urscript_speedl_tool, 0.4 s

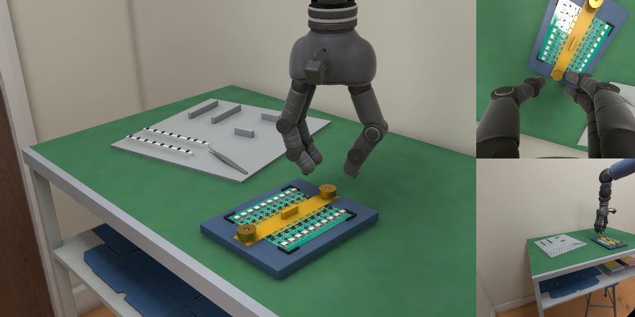R 109 329 712, 0 100 0, -88 0 47, 35, tips 0 -29 179, 15 28 180, -15 28 180. Camera 1189, -2 41 91, 100 5 0

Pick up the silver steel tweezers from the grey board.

speedl(in_tool([0.000, 0.000, 0.000, 0.00, 0.00, 0.00]), a=5)
rq_move(0)
set_thumb([0.000, -0.128, -0.011])
set_index([0.000, 0.119, -0.010])
set_middle([0.000, 0.122, -0.011])
